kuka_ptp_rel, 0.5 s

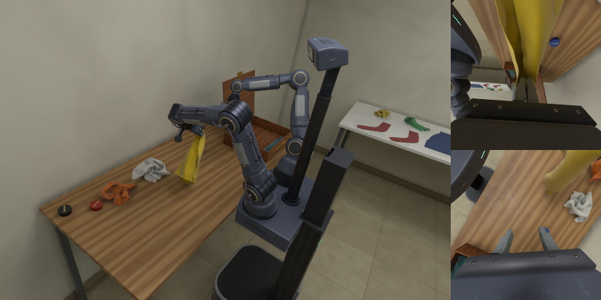R joints 2 22 26 93 -14 69 -102, 446 -87 300, -1 28 -96, 77 62 17, 55. L joints -6 17 -8 93 28 72 -100, 456 118 334, 1 -70 -71, 100 1 0, 2. Torso joints 593. Base. Camera -261 1013 1006, 44 -71 -55, -80 -59 11

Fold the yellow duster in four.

R: PTP_REL {A1 9.79, A2 0.29, A3 -0.01, A4 4.05, A5 11.88, A6 -6.10, A7 -4.92}
L: PTP_REL {A1 -6.92, A2 -1.51, A3 0.35, A4 -3.68, A5 -10.02, A6 1.53, A7 11.59}
L: GRIP(0.2)
